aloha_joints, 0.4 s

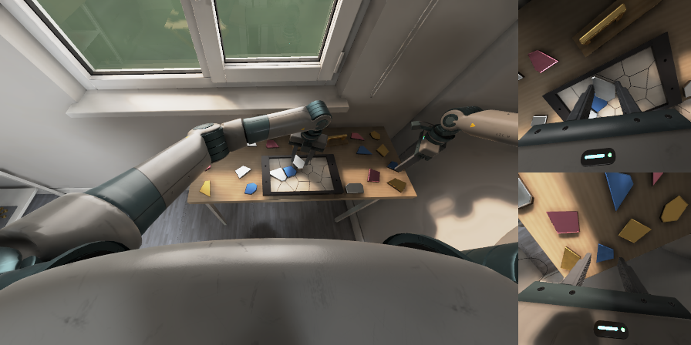R joints 86 75 -118 83 -88 58 -47, 501 -642 43, 0 0 -100, 83 -56 0, 64. L joints 59 -10 -80 75 -124 95 62, 520 -194 50, 0 0 -100, -31 -95 0, 51. Torso joints 793. Base. Camera 120 -6 699, 47 -1 -88, -2 -100 0
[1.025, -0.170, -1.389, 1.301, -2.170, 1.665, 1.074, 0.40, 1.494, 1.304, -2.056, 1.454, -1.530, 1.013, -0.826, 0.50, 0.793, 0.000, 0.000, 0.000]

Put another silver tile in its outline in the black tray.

[1.019, -0.166, -1.394, 1.297, -2.173, 1.657, 1.066, 0.32, 1.476, 1.291, -2.057, 1.436, -1.521, 0.996, -0.845, 0.50, 0.793, 0.000, 0.000, 0.000]
